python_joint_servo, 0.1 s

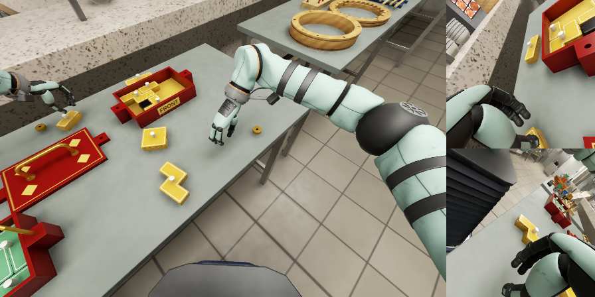R joints 89 29 -63 69 -99 103 69, 511 16 68, 0 0 -100, -71 71 0, 22, tips 13 22 104, 20 57 105, 5 57 105. L joints 73 87 -70 66 124 -48 -4, 616 532 73, 0 0 -100, -99 12 0, 22, tips 13 -22 104, 20 -56 105, 5 -56 105. Torso joints 155. Base. Camera 202 6 473, 56 3 -83, 4 -100 -1
right.servo_j([1.561, 0.510, -1.099, 1.207, -1.720, 1.795, 1.197])
right.gripper.move(0.022)
right.move_thumb(0.013, 0.022, 0.104)
right.move_index(0.020, 0.057, 0.105)
right.move_middle(0.005, 0.057, 0.105)
left.servo_j([1.267, 1.519, -1.226, 1.159, 2.167, -0.844, -0.062])
left.gripper.move(0.022)
left.move_thumb(0.013, -0.022, 0.104)
left.move_index(0.020, -0.056, 0.105)
left.move_middle(0.005, -0.056, 0.105)
torso.move(0.155)
base.move(0.000, 0.000, 0.000)

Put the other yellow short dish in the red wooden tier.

right.servo_j([1.561, 0.510, -1.099, 1.207, -1.720, 1.796, 1.196])
left.servo_j([1.237, 1.522, -1.235, 1.117, 2.148, -0.808, -0.021])
left.move_thumb(0.013, -0.022, 0.105)
left.move_middle(0.005, -0.057, 0.105)
